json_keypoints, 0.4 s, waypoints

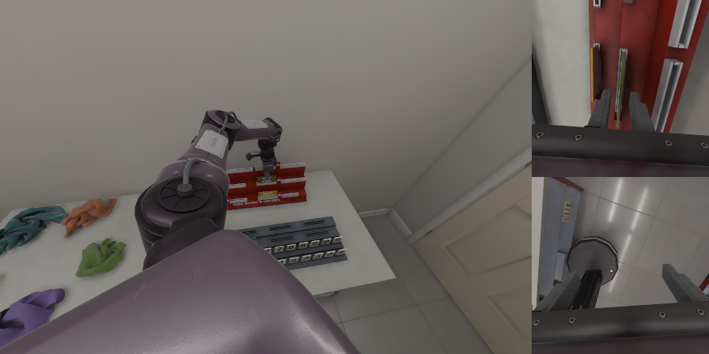R 399 -319 444, 0 0 -100, 0 -100 0, 110. L 453 603 172, 0 0 -100, 44 90 0, 24. Base. Head 57 46. Camera 100 69 839, 37 58 -73, 84 -55 0
{"right": {"points": [399.2, -319.4, 563.9, 398.9, -254.3, 443.9, 398.9, -384.3, 443.8]}, "left": {"points": [453.6, 603.2, 292.3, 463.0, 623.0, 172.3, 443.8, 583.5, 172.3]}, "base": [0.0, 0.0, 0.000], "head": [0.994, 0.811]}

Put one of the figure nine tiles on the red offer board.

{"right": {"points": [398.2, -319.6, 564.1, 398.0, -254.4, 444.3, 398.1, -384.4, 444.0]}, "left": {"points": [459.9, 549.8, 319.8, 476.5, 563.9, 199.8, 443.0, 535.5, 199.9]}, "head": [0.992, 0.811]}
